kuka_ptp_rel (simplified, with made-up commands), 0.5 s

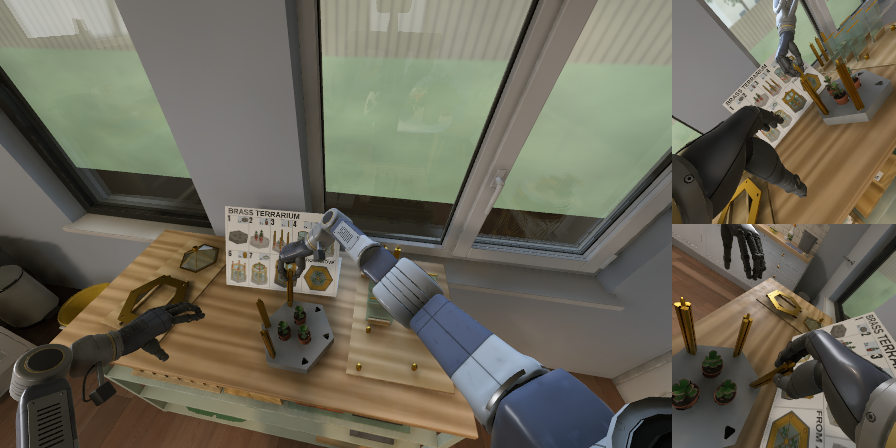R joints -15 70 -36 4 83 -65 -76, 607 89 171, -15 15 -98, 21 97 12, 5, tips 16 36 124, 24 59 125, 6 55 125, -10 43 56, -22 42 51. L joints 86 23 -51 84 72 -82 -75, 446 355 174, 26 -22 -94, -72 60 -34, 96, tips 15 12 123, 21 -106 124, 4 -106 125, -13 -107 122, -28 -104 102. Torso joints 732. Base. Camera 119 -6 801, 75 -7 -66, -9 -100 0

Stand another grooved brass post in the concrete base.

R: PTP_REL {A1 2.95, A2 -4.77, A3 -3.50, A4 13.01, A5 -4.08, A6 1.66, A7 7.68}
R: GRIP(0.0)
R: SET_middle({middle_x 0.1, middle_y 1.2, middle_z 1.0})
